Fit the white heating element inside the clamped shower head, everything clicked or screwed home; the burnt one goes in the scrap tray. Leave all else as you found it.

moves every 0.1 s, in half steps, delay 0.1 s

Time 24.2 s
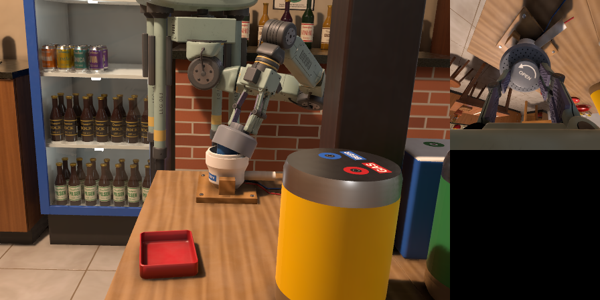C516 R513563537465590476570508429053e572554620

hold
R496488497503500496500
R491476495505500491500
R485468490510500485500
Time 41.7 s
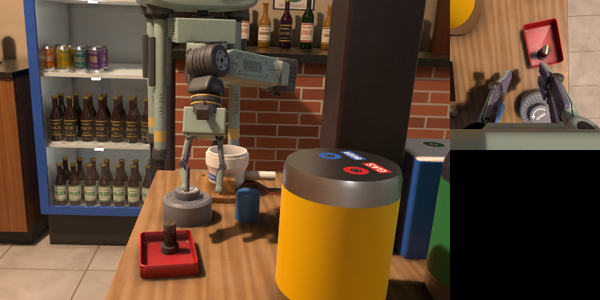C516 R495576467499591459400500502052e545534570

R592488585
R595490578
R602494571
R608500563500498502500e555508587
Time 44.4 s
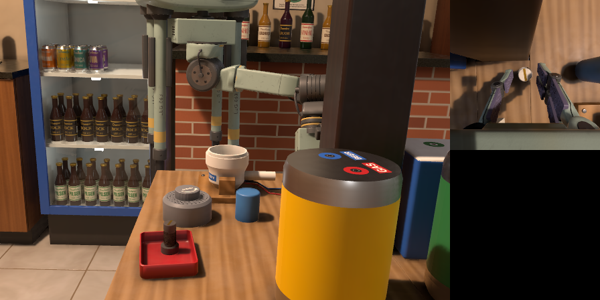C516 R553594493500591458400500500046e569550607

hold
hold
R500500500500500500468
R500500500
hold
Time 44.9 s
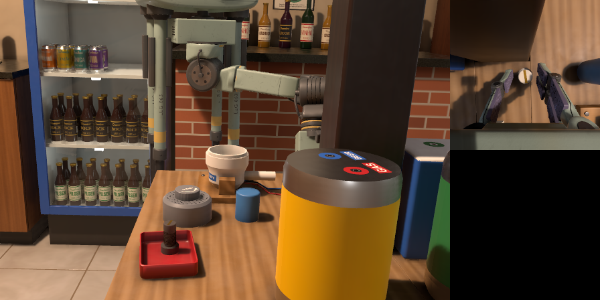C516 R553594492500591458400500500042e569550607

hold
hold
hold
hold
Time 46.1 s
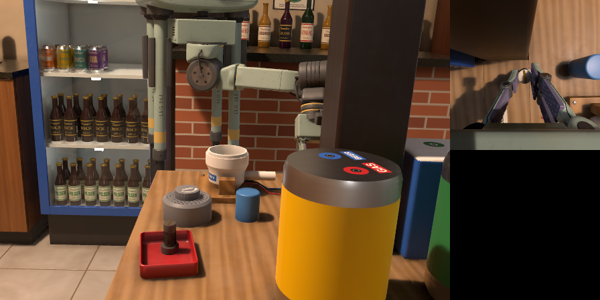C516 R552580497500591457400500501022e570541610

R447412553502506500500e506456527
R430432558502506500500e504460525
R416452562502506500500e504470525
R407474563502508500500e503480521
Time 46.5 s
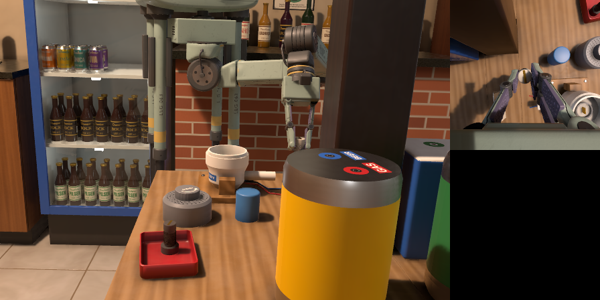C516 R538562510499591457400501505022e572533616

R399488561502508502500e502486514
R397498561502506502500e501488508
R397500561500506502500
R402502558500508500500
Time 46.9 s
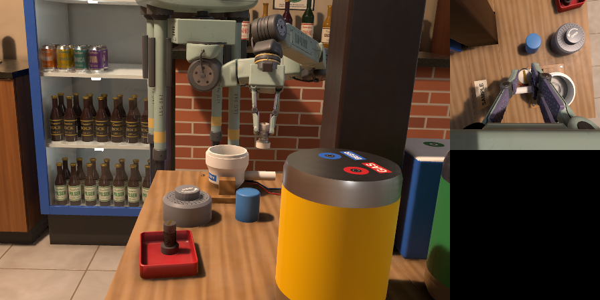C516 R519560521496591458400500509022e572530618

R411508551502508500500
R438528535
R471546518e504516501
R489550506e505522505
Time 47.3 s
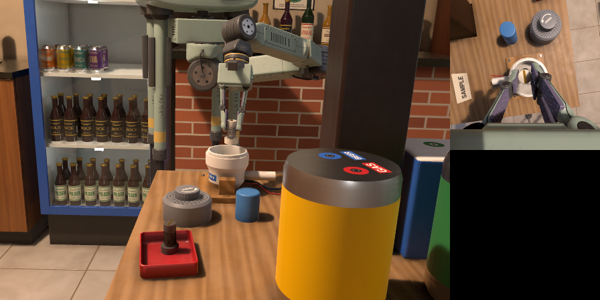C516 R504564530495591458401501513022e571531616

R498538502e504522503
R500520500e502510502
R500508500
hold
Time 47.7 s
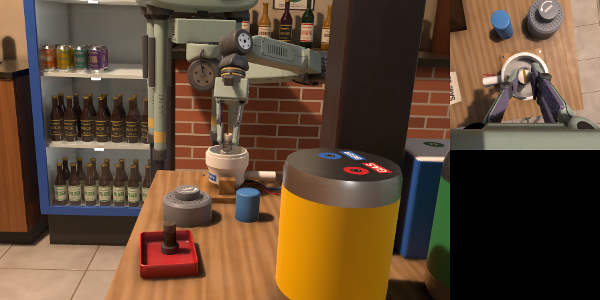C516 R503571531495591458401500513022e572533616

hold
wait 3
R500500500500504500500
R500500500500506500500
hold
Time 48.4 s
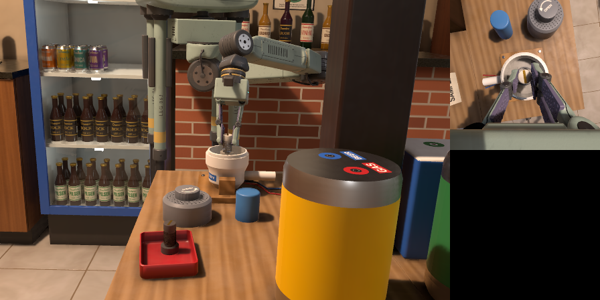C516 R503571531494591459401500515022e572534616

R500498500500502500500
hold
R500500500
hold
R500502502
R501504504
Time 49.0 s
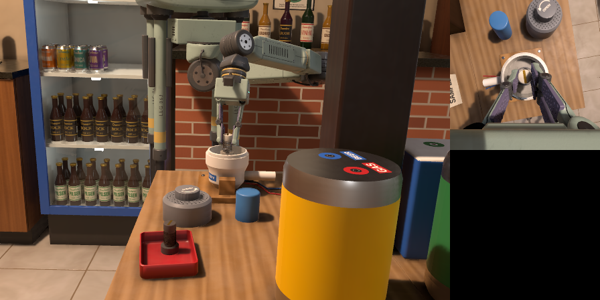C516 R503571531493591459401500516022e572534616

hold
hold
hold
R500502500
R500504500
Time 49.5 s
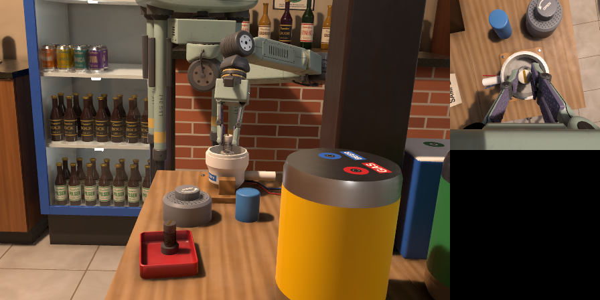C516 R504571531493591459401500516022e572534617

R500506500
R500506500
hold
R500502500
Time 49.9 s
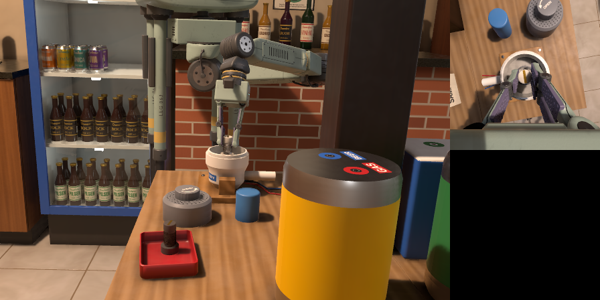C516 R504572531493591459401500516022e572535617

hold
hold
R500506500
R500512500
R500516500
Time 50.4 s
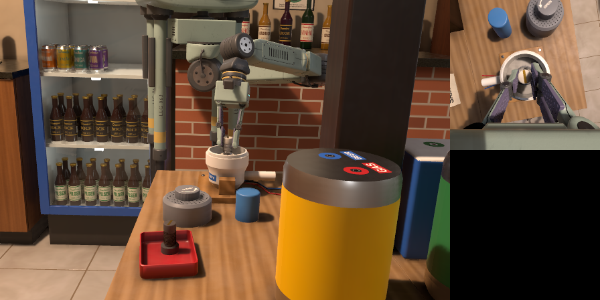C516 R504574531493591459401500516022e572536617

R500516502
R500522500
R498528500502500500500
hold
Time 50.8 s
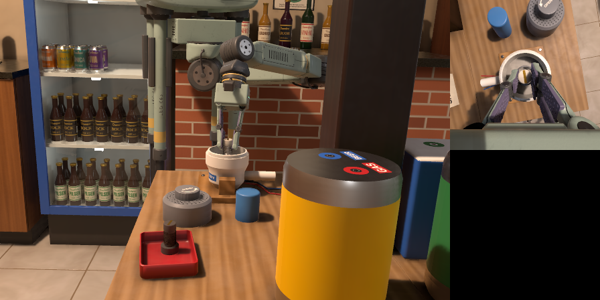C516 R504574531493590457401501516022e572537618

hold
R500520500
R500512500
R500504500
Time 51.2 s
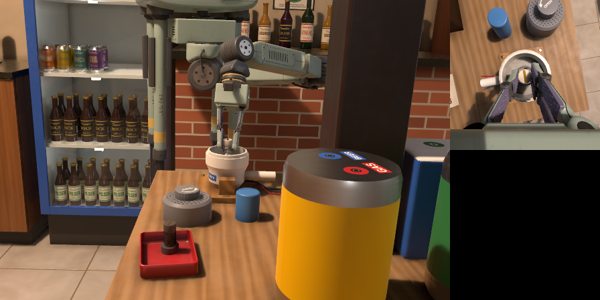C516 R504574531493590457401500516022e572537618

R500498500
R500496500
hold
hold
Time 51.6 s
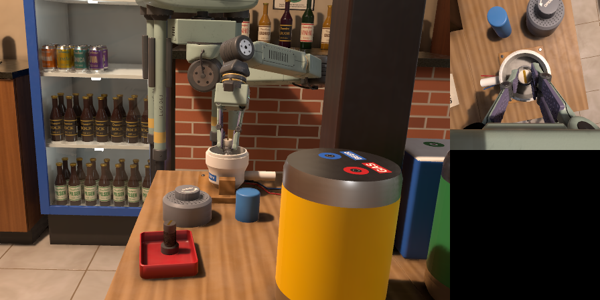C516 R504574531493591458401500516022e572537617

R500496500500500500519
hold
hold
hold
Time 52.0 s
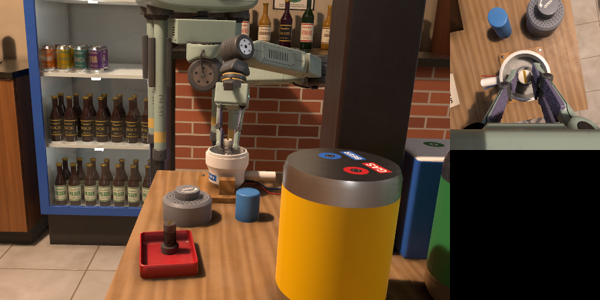C516 R504573531493590458401500516034e572536617

hold
hold
R500482500e500484502
R500448498e496466497
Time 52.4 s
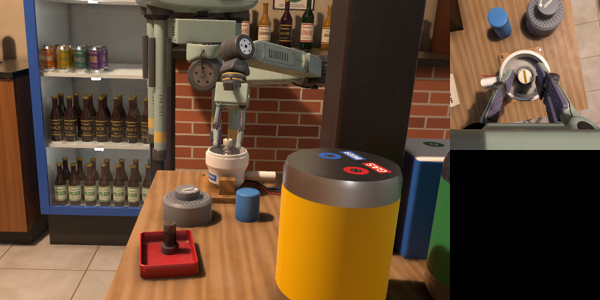C516 R504572531493591458401500516042e572535617

R508434477502494500540e489458478
R518446436506482501540e480458446
R527470403508474501540e471460427
R531490389508470501536e464466420
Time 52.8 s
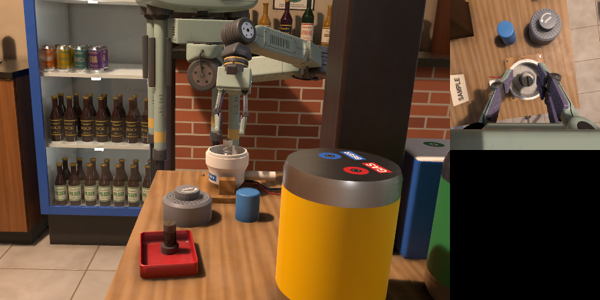C516 R507561519497592461400499505057e568526608

R533500392506470499500
R533504392506468499500
R526520409504474499500
R518544438502484498500e478510458
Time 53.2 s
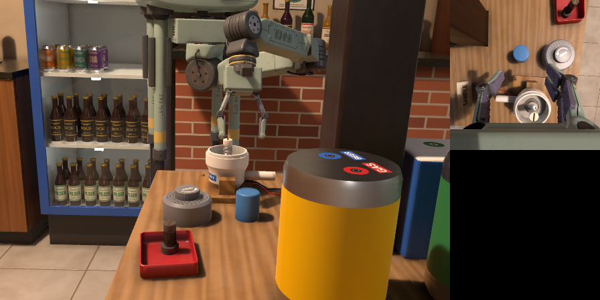C516 R513561500504594466401499486085e560524591

R509564467498492498500e493520481
R504574486
R501572496
R500564498
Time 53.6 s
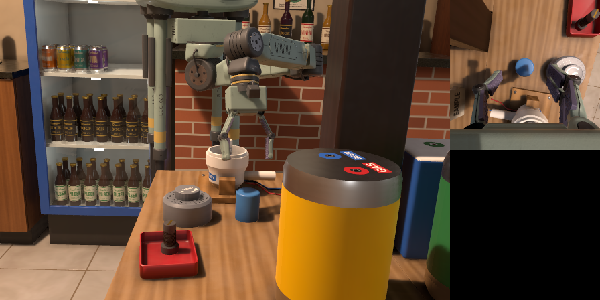C516 R514574493507594467402500481085e559530589

R500548498
hold
R500504500
hold
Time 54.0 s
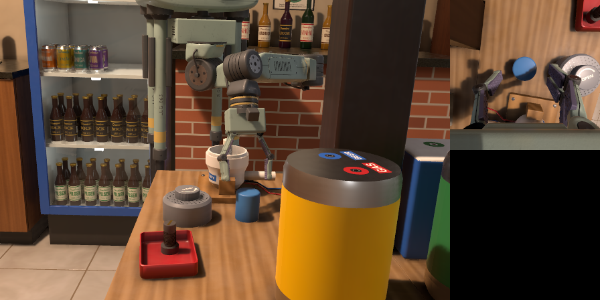C516 R514582493507594466402500481085e560533589

R500500500
hold
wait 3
R503518494500500500491
R504536490e499512496
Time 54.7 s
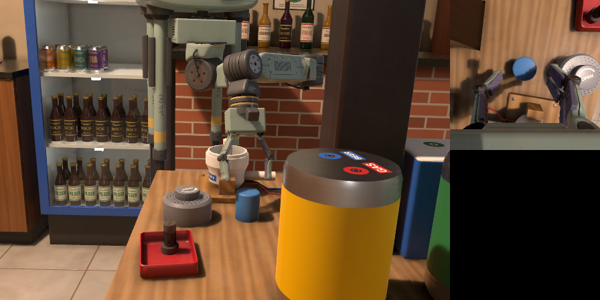C516 R515585492507594466402500481082e560534589

R502538488
R501528492
R501522492
R503518494
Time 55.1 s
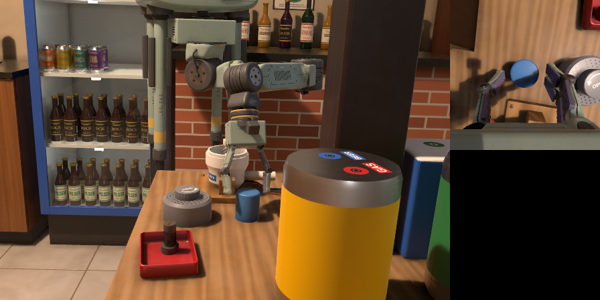C516 R515590491507594466402500481076e559537587

R503510496
hold
R500500500
R500500500500500500468
hold
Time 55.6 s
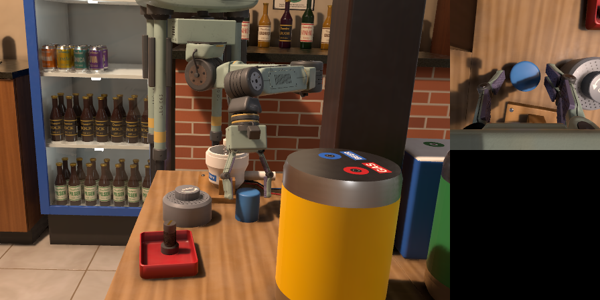C516 R515592490507594466402500481076e559537587

R500500500
hold
hold
hold
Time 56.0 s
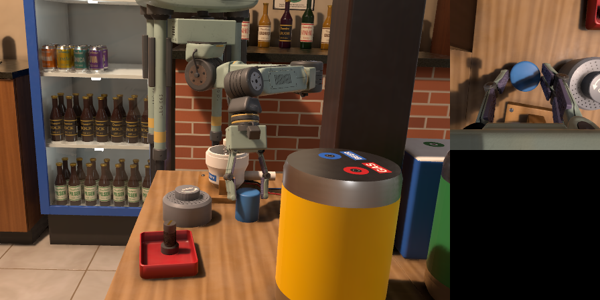C516 R515592490507594466402500481053e559537587

hold
hold
hold
hold
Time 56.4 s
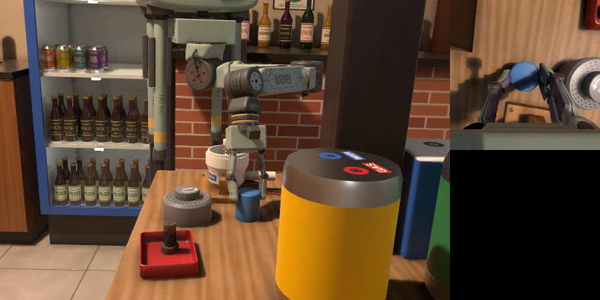C516 R515592490507594466402500481052e559537587

R500464500
R500424500
R500392500e492446499
R498382502e488436498
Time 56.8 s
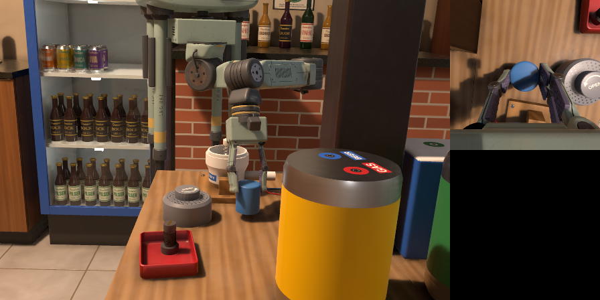C516 R515578490507594466402500481052e559531587

R496378510e488436502
R492390525e492444511
R483416558e507456531
R474448591e521468550
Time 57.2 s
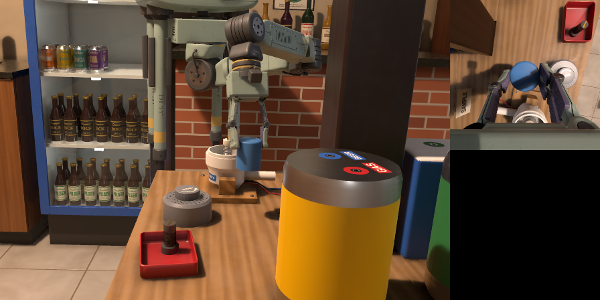C516 R513555496507594466402500481052e558519590

R469476609e529482561
R468494616e529492561
R468502614e527498559
R469508607e522498554
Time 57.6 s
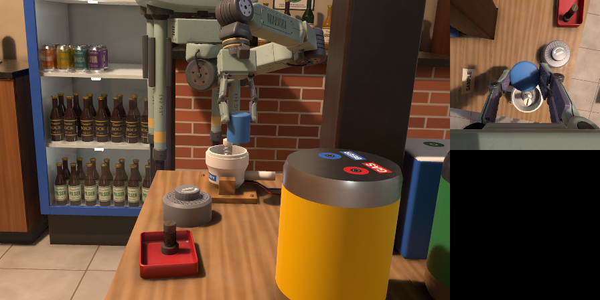C516 R507552517507593465402501481052e564516604

R478526574
R487548543
R495562517
R499562506
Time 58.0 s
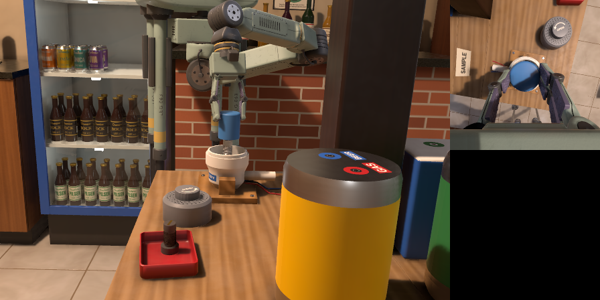C516 R504558531507594466402500481052e567520609

R500552500e506522501
R500538500e504512503
R500522500
hold
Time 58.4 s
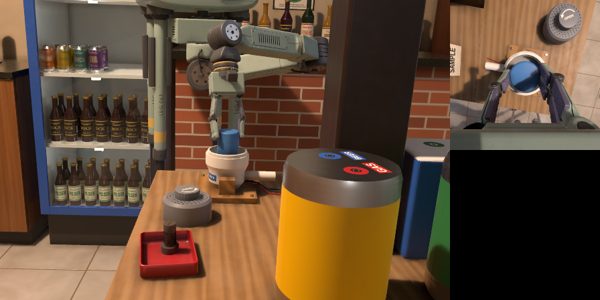C516 R503568531507594466402500481052e568523609

hold
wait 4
R500502502
R500504502
hold
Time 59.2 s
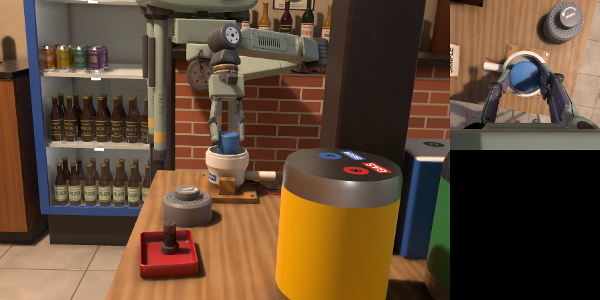C516 R503569531507594466402500481052e568524609

hold
hold
R500502500
R500506500
R500508500
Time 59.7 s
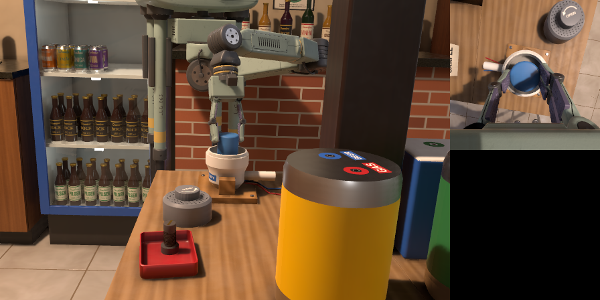C516 R503570531507594466402500481052e568524609

R500506500
hold
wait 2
R500508500
R500516500
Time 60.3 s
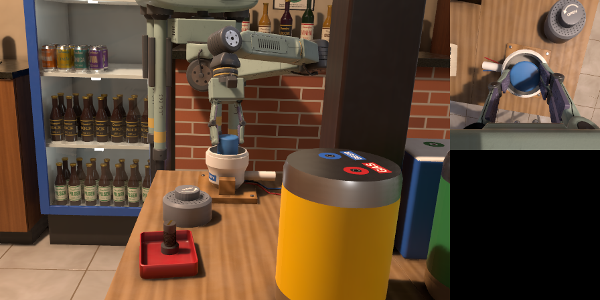C516 R503571531507594466402500481052e568525609

R500524500
R500530500
R500530500
hold
